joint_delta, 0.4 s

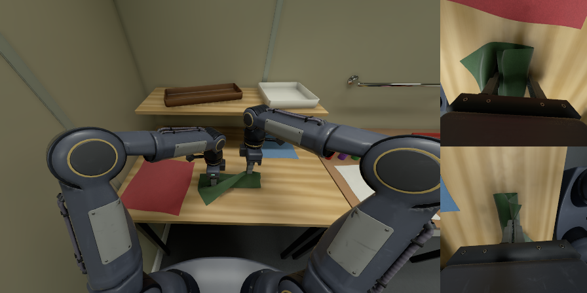R joints -13 24 13 89 -20 84 -57, 423 -116 92, -13 0 -99, -99 3 13, 2. L joints -24 34 9 95 -24 65 -46, 433 24 16, 0 0 -100, 100 -2 0, 57. Torso joints 309. Base. Head 0 42. Camera 56 0 549, 74 0 -67, 0 -100 0

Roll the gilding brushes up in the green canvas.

R510563493429503534479501 L500500500500500500500495 E500500
